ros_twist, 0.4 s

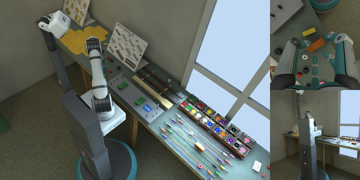R 377 495 68, 0 -18 -98, -5 98 -18, 48, tips 0 -31 147, 49 -16 147, 18 26 147, -20 27 147, -49 -16 146. Base. Camera -333 -663 1446, 44 44 -78, 73 -68 3

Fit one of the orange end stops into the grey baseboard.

twist: {linear: {x: 0.000, y: -0.001, z: -0.008}, angular: {x: -0.09, y: -0.01, z: 0.00}}
gripper: {position: 0.043}
thumb: {thumb_x: 0.000, thumb_y: 0.000, thumb_z: 0.000}
index: {index_x: 0.000, index_y: 0.000, index_z: 0.000}
middle: {middle_x: -0.001, middle_y: -0.006, middle_z: 0.001}
ring: {ring_x: 0.004, ring_y: -0.005, ring_z: -0.003}
little: {little_x: 0.000, little_y: 0.000, little_z: 0.000}
cmd_vel: {linear: {x: 0.000, y: 0.000}, angular: {z: 0.000}}
